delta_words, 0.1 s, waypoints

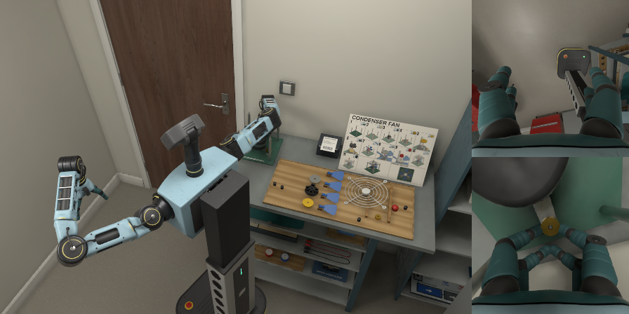R 123 1415 1699, -4 100 -5, -77 0 64, 17, tips 18 -17 129, 19 17 130, -19 5 128, -19 -5 128. L -623 1142 958, 0 100 0, 64 0 77, 112, tips 19 66 131, 19 -66 131, -19 -66 131, -19 66 131. Base. Camera 1457, -2 69 73, 100 4 0

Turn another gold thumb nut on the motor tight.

R left 2 near 1 cw 1 close 7t500499500i500501500m500501500r500499500 L left 1 near 1 tipaway 0r500500500 B501500501
